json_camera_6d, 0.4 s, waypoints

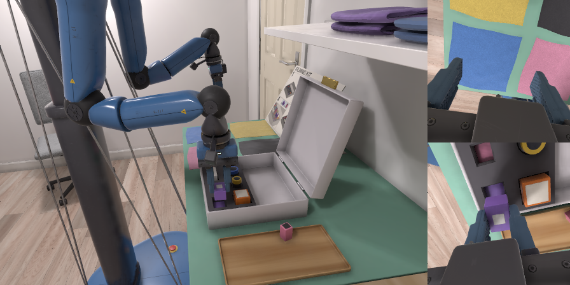R 15 112 708, 7 90 43, 100 -8 2, 29. L 22 -217 1190, 17 89 43, 12 42 -90, 94. Base. Camera 517, -6 -90 -43
{"right": {"position": [0.015, 0.112, 0.708], "rotation": [-0.058, -0.427, 0.902, 0.996, -0.085, 0.024], "gripper": 0.029}, "left": {"position": [0.022, -0.217, 1.190], "rotation": [0.979, -0.201, 0.034, 0.117, 0.417, -0.901], "gripper": 0.094}, "base": [0.000, 0.000, 0.000]}

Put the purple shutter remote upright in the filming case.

{"right": {"position": [0.011, 0.119, 0.719], "rotation": [-0.120, -0.420, 0.900, 0.991, -0.110, 0.081], "gripper": 0.025}, "left": {"position": [0.022, -0.217, 1.190], "rotation": [0.979, -0.201, 0.034, 0.117, 0.417, -0.901], "gripper": 0.094}, "base": [0.000, 0.000, 0.000]}
